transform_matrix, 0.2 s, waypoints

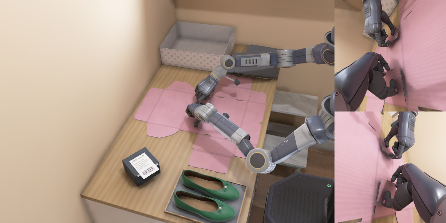R 653 -119 818, 37 1 -93, 35 92 16, 16, tips 18 24 108, 17 68 108, 6 43 74, -10 40 67, -21 39 59. L 655 24 815, 37 -2 -93, -33 93 -15, 16, tips 19 -25 108, 17 -68 107, 6 -44 74, -10 -40 66, -21 -39 60. Base. Camera 288 1150 2009, 30 -66 -69, -94 -33 -9
right matrix: -0.859 0.351 0.373 0.653 0.383 0.923 0.014 -0.119 -0.339 0.155 -0.928 0.818; gripper: 0.016; thumb: 0.018 0.024 0.108; index: 0.017 0.068 0.108; middle: 0.006 0.043 0.074; ring: -0.010 0.040 0.067; little: -0.021 0.039 0.059
left matrix: -0.871 -0.329 0.366 0.655 -0.362 0.932 -0.023 0.024 -0.334 -0.153 -0.930 0.815; gripper: 0.016; thumb: 0.019 -0.025 0.108; index: 0.017 -0.068 0.107; middle: 0.006 -0.044 0.074; ring: -0.010 -0.040 0.066; little: -0.021 -0.039 0.060
base: 0.000 0.000 0.000

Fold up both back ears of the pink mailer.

right matrix: -0.859 0.351 0.374 0.653 0.384 0.923 0.015 -0.119 -0.340 0.157 -0.927 0.811; thumb: 0.017 0.024 0.108; index: 0.017 0.067 0.107; middle: 0.007 0.044 0.074; ring: -0.010 0.040 0.066
left matrix: -0.870 -0.328 0.368 0.654 -0.362 0.932 -0.024 0.024 -0.335 -0.154 -0.929 0.808; thumb: 0.018 -0.025 0.108; index: 0.017 -0.067 0.108
